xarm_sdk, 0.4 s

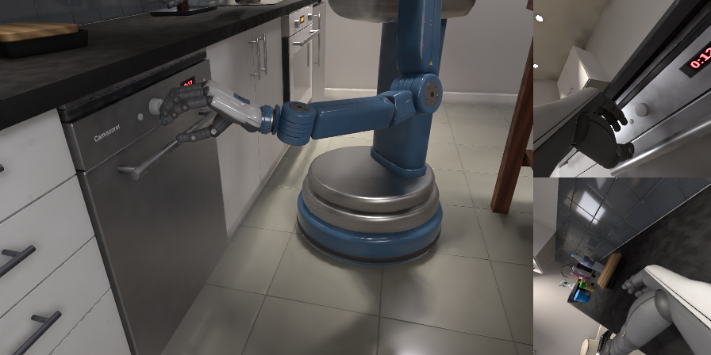R 680 -4 1057, 21 97 -14, 91 -24 -35, 136, tips 21 -15 175, 30 148 177, 6 149 178, -18 150 173, -40 147 146. L 789 419 748, 88 -21 -43, -42 11 -90, 40, tips 22 -37 177, 30 -100 179, 6 -96 178, -18 -96 173, -39 -99 155. Camera 837 1302 1049, -25 -85 -46, -95 30 -5
right.set_servo_cartesian([679.8, -3.7, 1057.4, -111.6, -68.2, 8.2])
right.set_gripper_position(850)
right.move_thumb(21.2, -15.5, 175.3)
right.move_index(29.9, 148.4, 177.0)
right.move_middle(5.6, 149.1, 178.0)
right.move_ring(-17.8, 149.7, 172.7)
right.move_little(-39.9, 147.0, 145.9)
left.set_servo_cartesian([789.4, 418.8, 748.5, -115.5, 0.6, -103.4])
left.set_gripper_position(248)
left.move_thumb(21.5, -37.1, 176.5)
left.move_index(30.3, -100.4, 179.2)
left.move_middle(5.6, -95.9, 177.8)
left.move_ring(-17.6, -96.3, 172.6)
left.move_little(-39.4, -99.4, 155.3)

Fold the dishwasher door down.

right.set_servo_cartesian([680.3, -3.8, 1056.3, -111.7, -68.2, 8.3])
left.set_servo_cartesian([728.4, 348.9, 735.9, -123.9, 1.0, -115.2])
left.set_gripper_position(239)
left.move_thumb(21.6, -37.5, 177.2)
left.move_index(29.4, -96.7, 177.7)
left.move_middle(5.7, -95.1, 177.9)
left.move_little(-39.3, -99.2, 155.3)
